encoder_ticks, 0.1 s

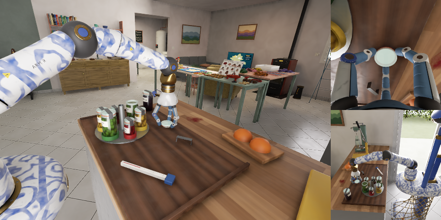R joints -26 56 -31 62 27 69 19, 649 110 28, 0 0 -100, 92 -38 0, 51, tips 0 -34 147, 29 16 147, -29 17 147. Torso joints 570. Base. Camera 244 -432 366, 54 75 -38, 81 -58 3
1756,2687,1698,2749,2355,2829,2268,51,0,-34,147,29,16,147,-29,17,147,570,0,0,2048

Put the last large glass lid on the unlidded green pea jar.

1756,2687,1698,2750,2355,2829,2268,34,0,-24,144,16,8,142,-16,9,142,570,0,0,2048
